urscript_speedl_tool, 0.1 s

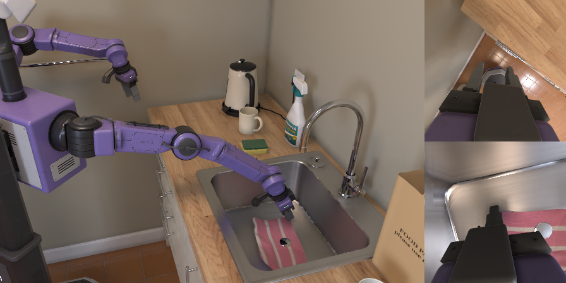R 289 992 1109, 40 91 12, 27 0 -96, 0. L -325 686 1498, 19 97 17, 66 0 -76, 50. Camera 1751, 0 52 86, 100 0 0

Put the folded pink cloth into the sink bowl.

speedl(in_tool([0.000, 0.000, 0.000, 0.00, 0.00, 0.00]), a=5) # right
rq_move(255) # right
speedl(in_tool([0.000, 0.000, 0.000, 0.00, 0.00, 0.00]), a=5) # left
rq_move(120) # left
